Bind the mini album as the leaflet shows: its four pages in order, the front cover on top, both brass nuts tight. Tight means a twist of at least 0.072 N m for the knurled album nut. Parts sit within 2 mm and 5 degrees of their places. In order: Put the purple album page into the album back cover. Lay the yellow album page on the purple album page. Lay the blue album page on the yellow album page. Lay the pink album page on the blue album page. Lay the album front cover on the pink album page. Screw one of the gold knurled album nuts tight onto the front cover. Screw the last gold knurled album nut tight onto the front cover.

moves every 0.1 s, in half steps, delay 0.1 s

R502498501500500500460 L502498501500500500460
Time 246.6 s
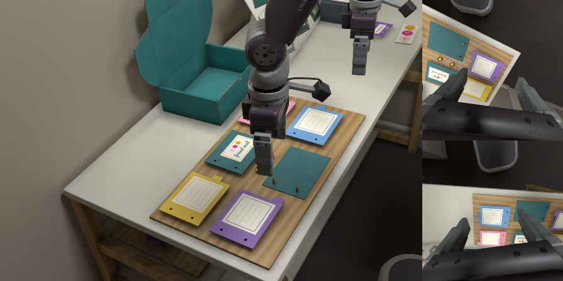C540 R571660502501600500468500405094e595537502 L513658426500600500468500405094e555546421

R502498501500500500460 L510498508500500500460
R502496501500500500460 L523496517500500500460
R502492501500500500460 L540492531500500500460
R502488501500500500460 L554490544500500500461
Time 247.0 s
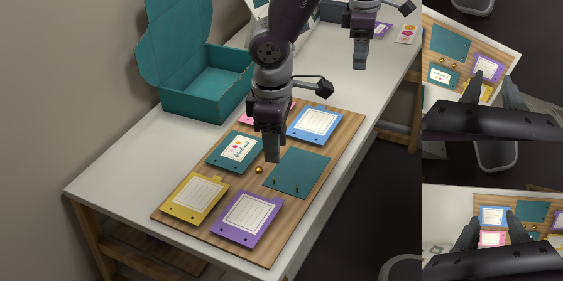C540 R571659502501600500468501405023e596536502 L516657430500600500468500405014e557544423

R502488501499500502478 L567490556
R501486503 L577490563
R499484502 L579488567
R499484502 L582488566
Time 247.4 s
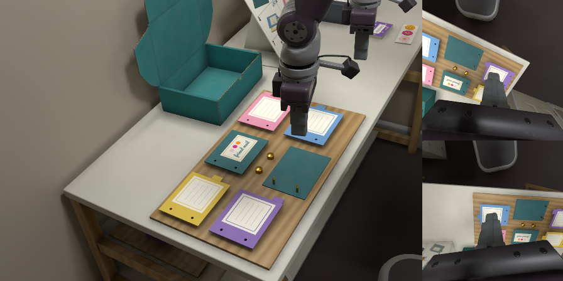C540 R571657502500600500468500405000e597535502 L529656440499600499468499405000e563540428

R499486502 L581488568
R499486502 L583488569501498498500
R499486502 L579488564
R499486502500498500500 L571490558
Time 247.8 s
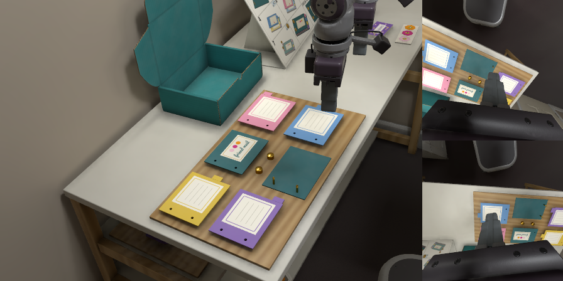C540 R570654503500600500468500405000e599533502 L547653456499600499469499405000e575535439

R500488500 L558492548
R500492500 L544494536
L527496522
R501496498
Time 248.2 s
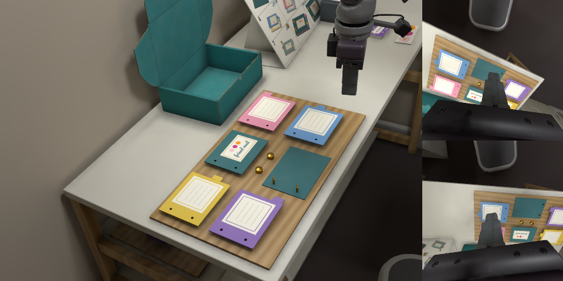C540 R570652503500600500469500405000e600532503 L557652464500600499469499405000e581533443

hold
R501498498
L503498499
hold
hold
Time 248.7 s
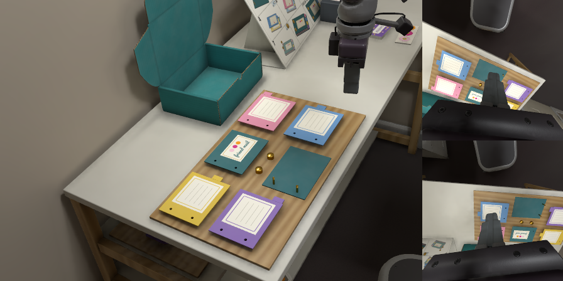C540 R570652503500600500469500405000e600532503 L557652464500600500469500405000e581533443

R505498498 L504496500
hold
hold
hold
hold
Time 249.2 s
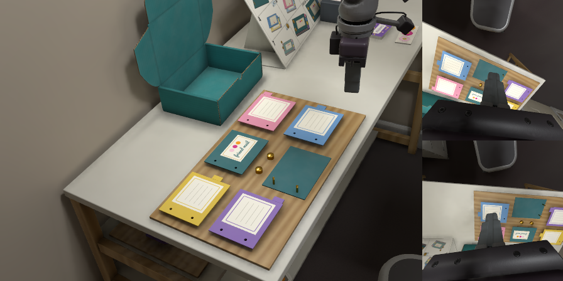C540 R570652503500600500469500405000e600532503 L557652464500600500469500405000e581533443

B502503497
B507512491
B513525482
B520536473
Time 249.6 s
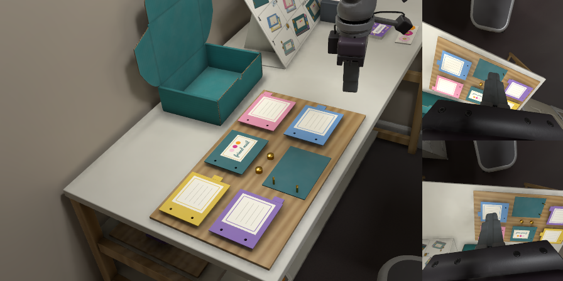C540 R569652503500600499467499406000e599532502 L556652464500600499467499406000e579533442

L492502489 B526545466
B530551461
B532555458
B532555457
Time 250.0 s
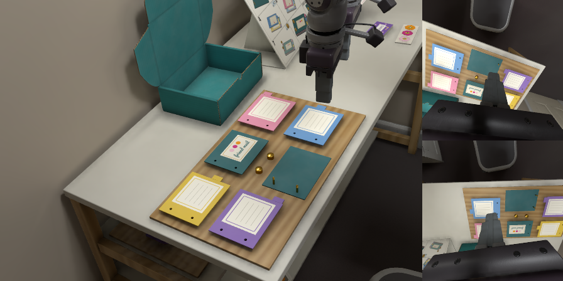C540 R557652494500600500458500409000e589532492 L539652457500600500458500409000e563533435

B530552460
R503498502 L504498500 B526547464
B522539470
B516528479
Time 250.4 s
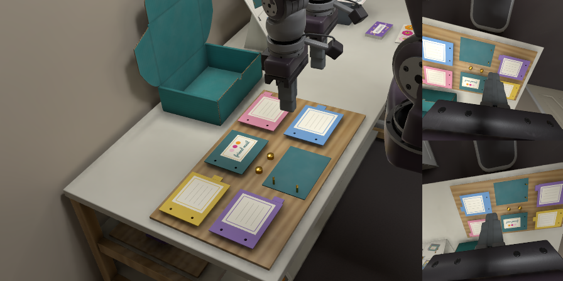C540 R542652488500600500447500415000e572531481 L520652453500600500447500415000e539533427

B509516488
hold
hold
hold
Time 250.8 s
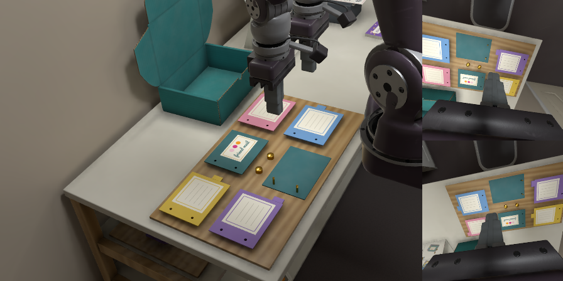C540 R540652487500600500445500416000e570531479 L518652453500600500445500416000e536533426

hold
hold
hold
R501504498e500506500 L501504498e500506500
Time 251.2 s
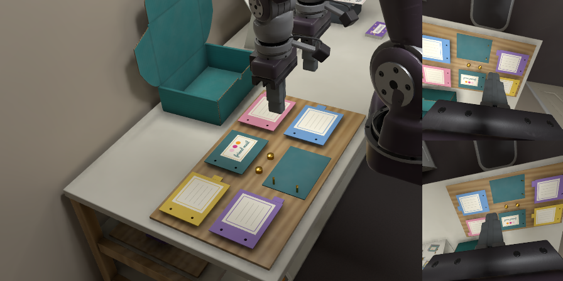C540 R540652487500600500445500416000e569532479 L517652453500600500445500416000e535533426

R505516498e500516500 L504514500e500516500
R505528498e500530500 L505528498e500530500
R503540499e499540502 L503540499e499540502
R500550500e495548502 L501550498e497548505
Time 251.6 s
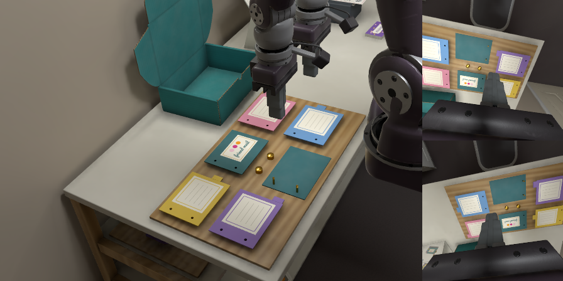C540 R541657487500600500445500416000e569535479 L518656453500600500445500416000e535536426

R500552500e494550503 L501552498e497550505
R501546498e497546501 L501546498e499546502
R504540497e501542498 L501540498e501544498
R504540497e503542499 L503540499e501542498
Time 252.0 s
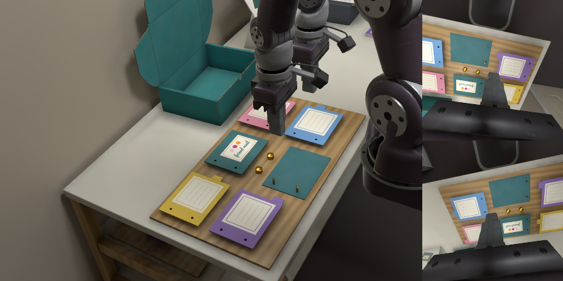C540 R540668487500600500445500416000e568547479 L518668453500600500445500416000e535548427

R503542499e500544500 L503542499e500544500
R500542500e500544500 L501544498e499544502
R500542500e500544500 L501542498e500544500
R501542498e500544500 L501542498e500544500
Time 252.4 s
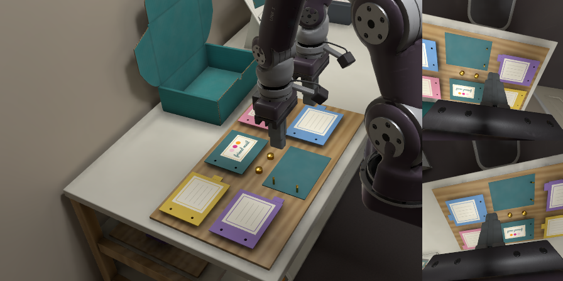C540 R540676487500600500445500416000e568554479 L518676453500600500445500416000e535555427

R504542497e500542500 L503540499e501544498
R503542499e500544500 L503542499e500544500
R501542498e500544500 L503542499e500544500
R501542498e500544500 L501542498e500544500
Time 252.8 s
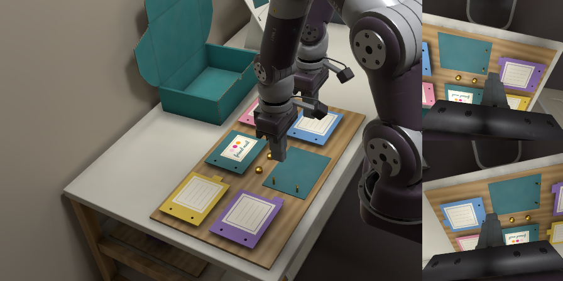C540 R540687487500600500445500416000e568565479 L518686453500600500445500416000e535567427

R501540498e500542500 L501542498e500544500
R503538499e503540499 L501538498e501542498
R503530499e508536498 L500530500e504536493
R501518498e508524498 L501518498e504524493
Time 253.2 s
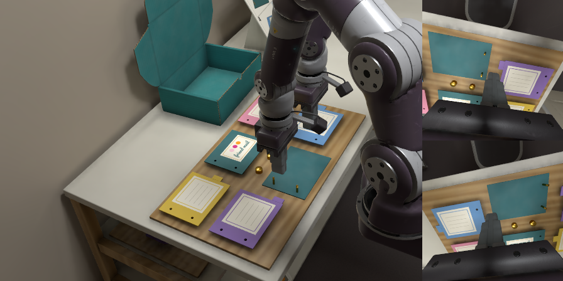C540 R541695487500600500445500416000e569574479 L518695453500600500445500416000e535575427

R500506500 L503506499
hold
hold
hold
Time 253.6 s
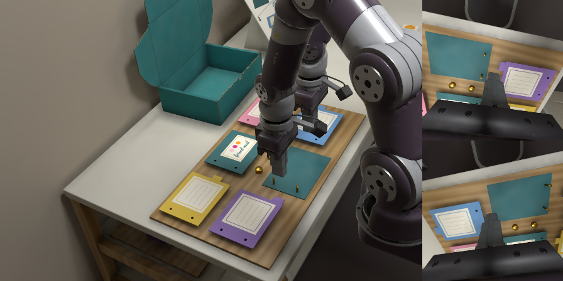C540 R540696487500600500445500416000e569575479 L518695453500600500445500416000e536576426

hold
R492502486 L492502486
R479508472 L476506473
R462512454 L461512455
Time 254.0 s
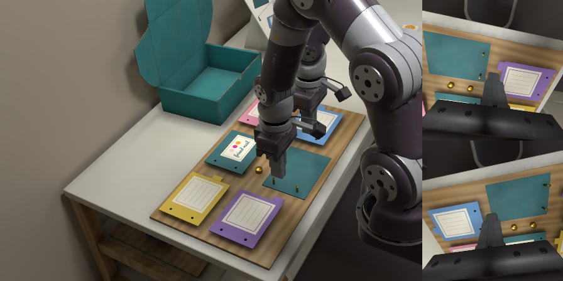C540 R539696486500600500445500416000e569575479 L517696451500600500445500416000e535576426

R450516442 L450516442
R441518433 L439518432
R437520428 L435518427
R436520426 L435520427
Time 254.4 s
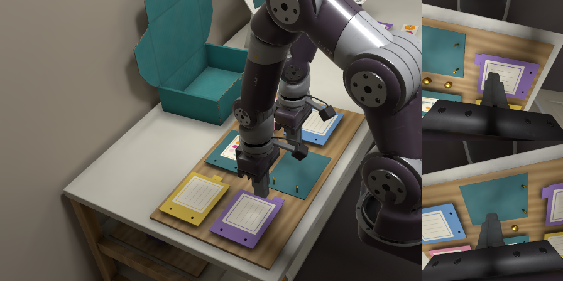C540 R526700472501600501445501416000e560581470 L503700437501600500445501416000e524579419

R437520428 L435520427
R439520432 L438518431
R445518438 L444516437
R458514449 L455512450
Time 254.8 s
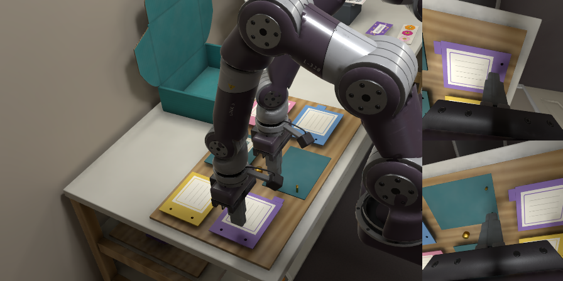C540 R513705458501600501445501416000e552589461 L490704423501600501445501416000e514583411

R470510463 L469508465
R485504482 L485504482
hold
hold
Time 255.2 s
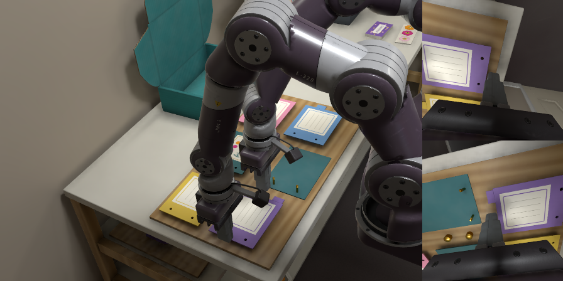C540 R509706453500600501445501416000e550592459 L486706418501600500445500416000e511584408

hold
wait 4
R502498501
hold
hold
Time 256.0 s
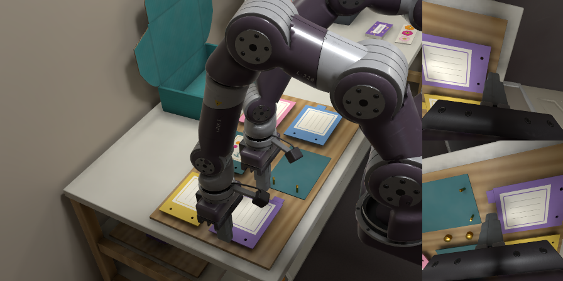C540 R509706454500600500445500416000e550592459 L486706419500600500445500416000e511584408

hold
R503508502 L503506499
R503518504 L504516500
R501524503 L503522502502500501500
R502524501 L503522502
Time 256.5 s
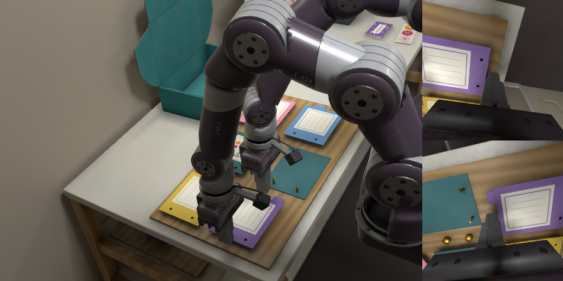C540 R509710454500600500445500416000e548595459 L486709419500600500445500416000e510586409

R501518498 L503516502
R500510496499500502500 L504510505
R497502494 L508504507
R497500494 L510500508
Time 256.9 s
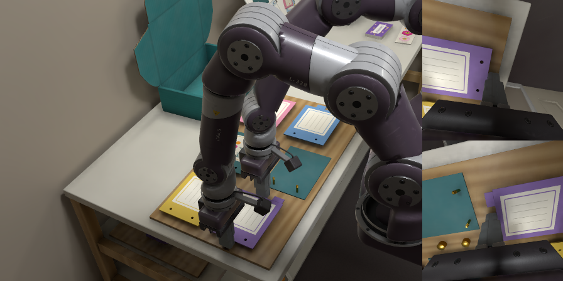C540 R509713453500600500445500416000e547597458 L486711419500600501445500416000e508589410

R497498494 L508498507
hold
hold
R497490494 L506490506
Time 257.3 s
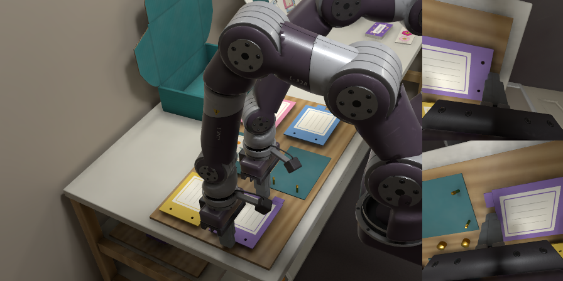C540 R509713453501600501445501416000e547597458 L487711420499600500445500416000e509588410

R497482494 L508482507
R499470497 L510474510
R505466503 L516470516
R515468515 L527472526
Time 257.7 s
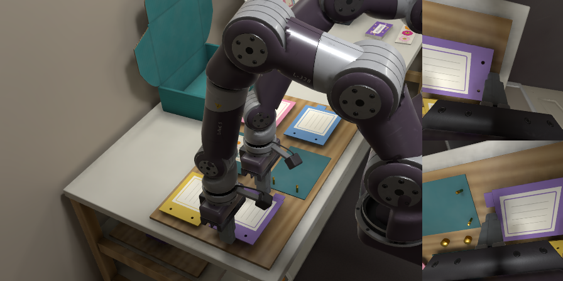C540 R510708454501600501445501416000e549593459 L487707420499600500445499416000e512585410

R526478528 L539480540
R540488543 L552490554
R549494555 L562496565
R556494561 L568498572
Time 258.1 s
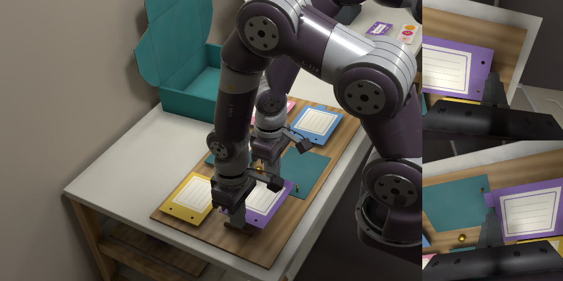C540 R517706461500600501445501416000e552589462 L494705428499600499445499416000e516583414

R559496563 L570498576
R561496564 L570498576503500499500
R560496565 L570496576
R555496558 L564496570
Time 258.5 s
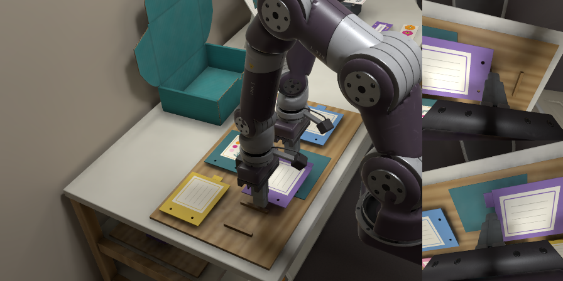C540 R530706475500600500445500416000e557585471 L508705442499600498445498416000e524582424

R546498549 L557498562
R533498535 L543498547
R521498523 L529498534
R509502509 L515502522
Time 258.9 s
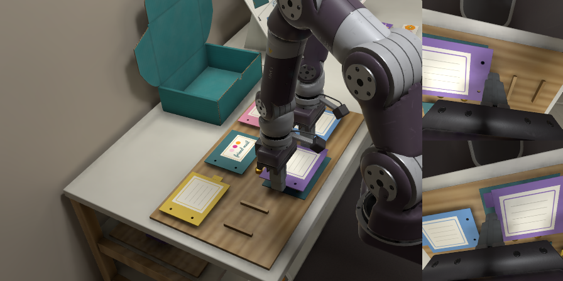C540 R540706486500600500445500416000e562582480 L518705452499600498446498416000e532583432

R502506501 L508506514
hold
R497500494 L503500506
hold
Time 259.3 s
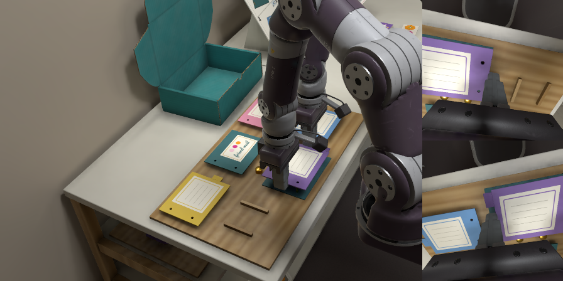C540 R540707486500600500445500416000e562583480 L519706453500600498445499416000e532584433

hold
R497498494 L501498507
R495500493499502502500 L500500509504502500500
R495504493 L500502509
R496506495 L502504508
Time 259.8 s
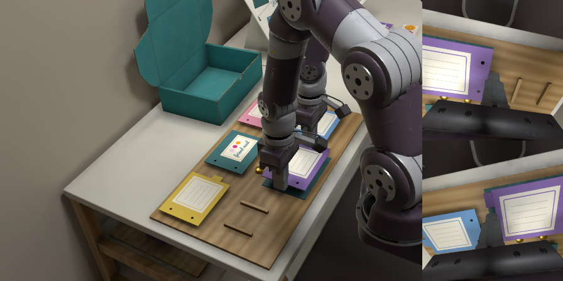C540 R540707486500600500445501417000e562583480 L518706453500600499445499416000e532584433

R496506495 L503506506
R496506495 L503508506
R495510493 L503510506
R497516494 L503514506
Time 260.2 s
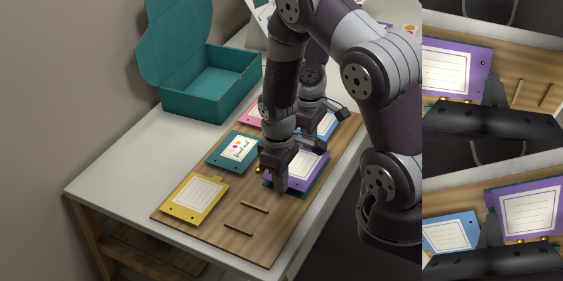C540 R540709486500600501445501417000e560585480 L518709453500600499445499417000e531586434

R496516495 L502516508
R494514494 L502514508
L503506506
hold
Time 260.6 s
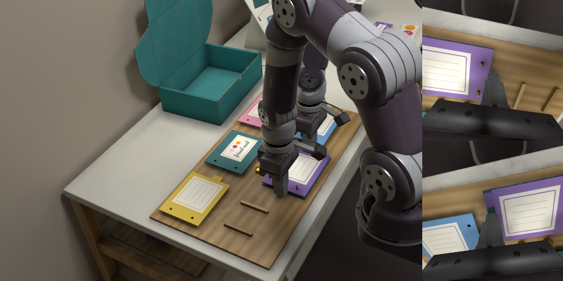C540 R540713486500600500445501417000e558588481 L518712453500600499445499417000e530588436

hold
R501498498 L500498500
R505494503 L497494496
R505484503 L499484493
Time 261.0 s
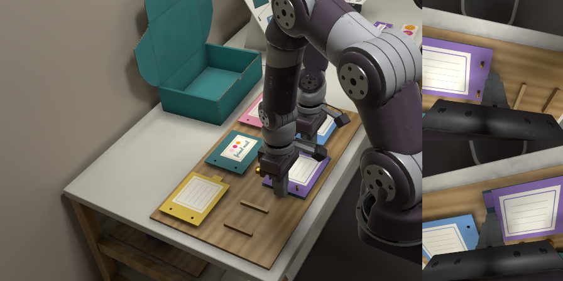C540 R540713486500600501445500417000e558588481 L518712453499600500445499417000e530588436

R502474501 L500474496
R497470498 L495470497
R487472495 L486472497
R466480490 L468482491
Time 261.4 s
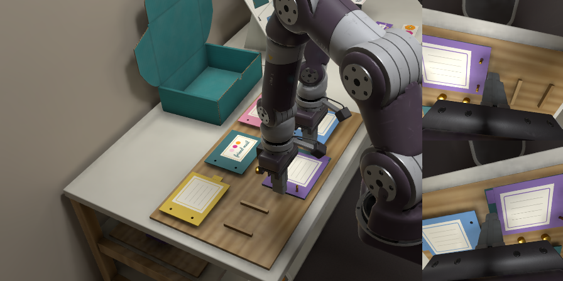C540 R540708487499600500445500417000e561584481 L517707452499600501445500417000e531584432

R445488488 L448490487
R425496483 L426496481
R409498479 L412498476
R403498478 L406498475
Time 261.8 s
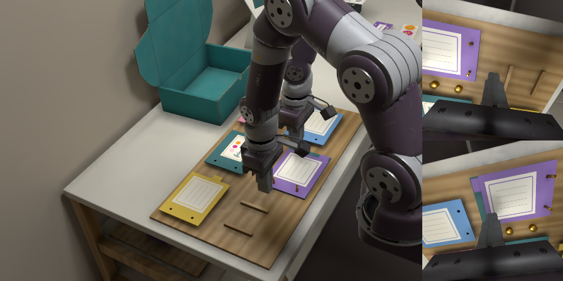C540 R527706484500600500445500417000e556587477 L505705450500600501445501417000e523585427

R401496477499498502500 L404498474
R403498478 L404498474
R402498480 L403498476
R400498479 L403500476
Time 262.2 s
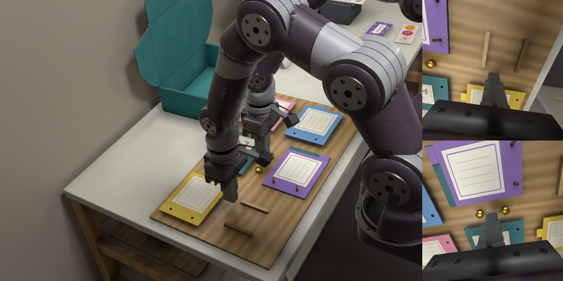C540 R509706481500600500445500416000e550592475 L487705445500600501445501417000e515588423

R402498480 L403500476502498501500
R406498480499498502500 L410500477
R417498481 L418498479
R434498486498500503500 L435498485
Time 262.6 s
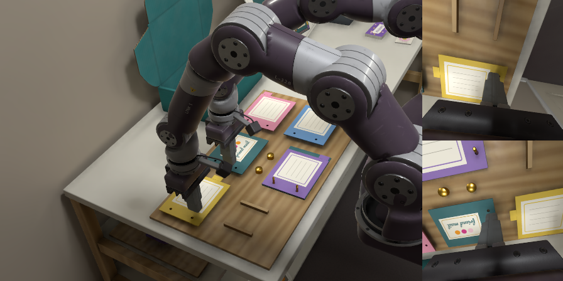C540 R486706476501600500446500416000e540607472 L465705440501600502445502416000e503595418

R453500490498500503500 L454498488
R477498496 L478498495
R494498499
hold
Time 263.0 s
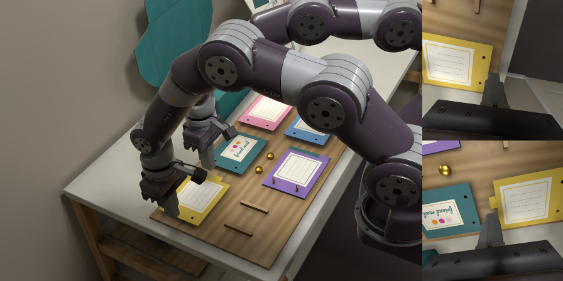C540 R477706474500600499446499416000e537612471 L457705438501600502445502416000e500598417

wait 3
L502498501
hold
hold
R499508502 L502508501497500501500
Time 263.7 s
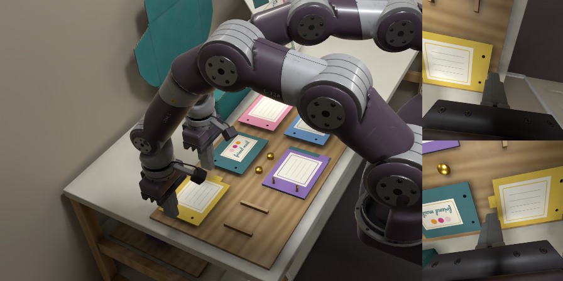C540 R477706474499600499446499416000e537612471 L457705438500600501445501416000e500598417

R497520505501500498500 L499516502
R498526503 L499522502497500501500
R499524502 L502522501
R501518498 L506516501
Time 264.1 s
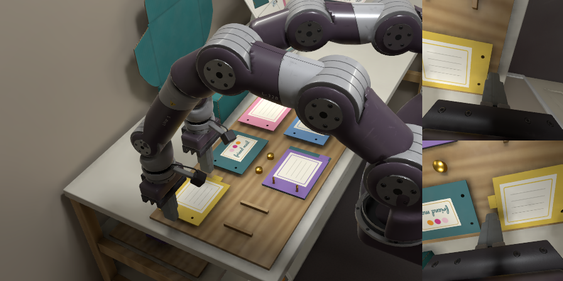C540 R476710475501600500446500416000e536617471 L456709438500600500446500416000e499601418

R500510496 L507508504
R499504493 L508502507
R499500493 L507500508
R499500493 L507500508
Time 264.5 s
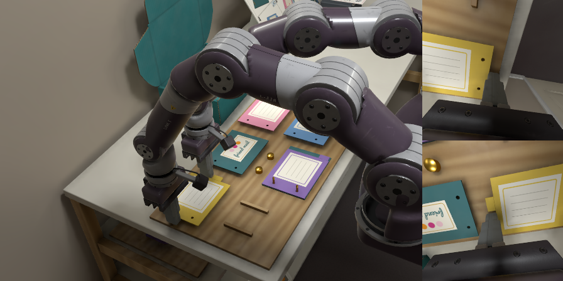C540 R476713474500600500446500416000e535619471 L457711438500600499446499416000e499602419

hold
hold
R498492492 L507492508
R498482492 L507484508
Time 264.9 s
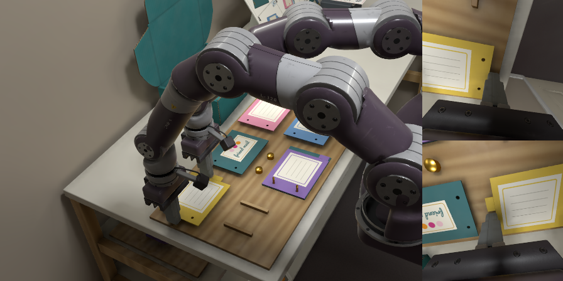C540 R476713474501600501446501416000e535619471 L457711438499600499446499416000e499601419

R502470492 L510474510
R512464495 L521468512
R530468499 L539472517
R548476504 L557480520
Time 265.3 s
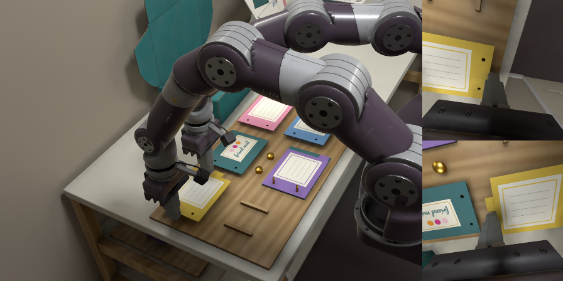C540 R478708475501600501446501416000e537612471 L459706439499600499446498416000e502597419

R568486510 L578490528
R584492514 L595494530
R594496516497502501500 L605496533
R600496517 L609496535
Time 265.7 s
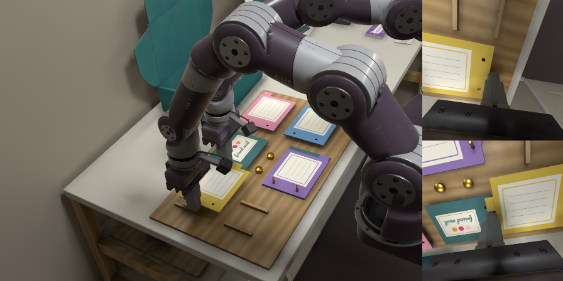C540 R493706478500600501446501416000e545598473 L474705443499600498446498416000e511590422

R600496517497500501500 L609496535
R599494519 L610496534
R599496519 L610498534
R599496519 L607498534
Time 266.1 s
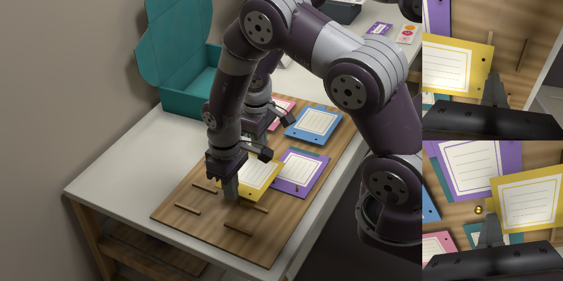C540 R515706483500600501446501416000e554589477 L496705448499600498446498416000e522586427

R591498517 L598496534
R578498512 L584496531
R556498506498500499500 L564498524
R536498502 L544498520
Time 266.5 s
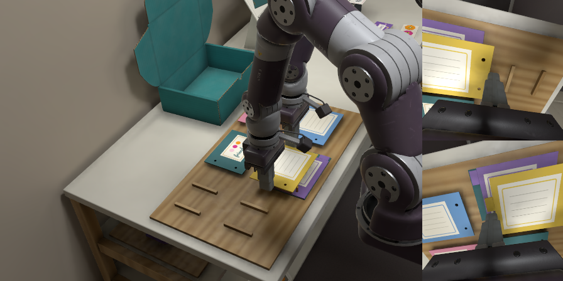C540 R533706488500600501446500416000e561584480 L514705453499600497446497416000e531584432

R517502498 L523500515
R503506495 L511504513
hold
L501500510
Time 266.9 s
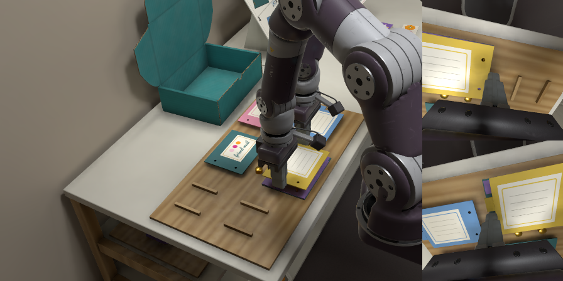C540 R537707489500600501446501416000e561584481 L518706454500600498446498416000e532584433

hold
R498498492
L503496511
R495498493497502501500 L500496512504502500500
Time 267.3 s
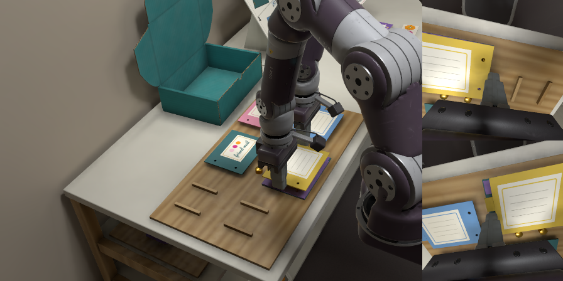C540 R537707489500600501446501416000e561584481 L518706454500600498446498416000e532584433

R495498493
R495500493 L500500512
R495504493 L501504510
R495506493 L501506510
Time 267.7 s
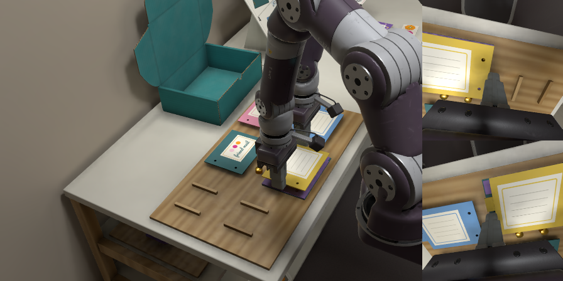C540 R537708489501600501445502417000e561585481 L517707454500600498445498417000e532585433

R498508492 L501506510
R498510492 L503510511
R498514492 L504512509
R495514493 L503512511
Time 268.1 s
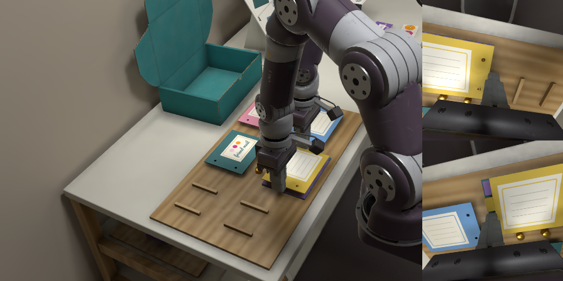C540 R537710489501600501445501417000e559587481 L517709454500600498445498417000e531587435

R495512493 L501510510
R495506493 L501506510
hold
hold
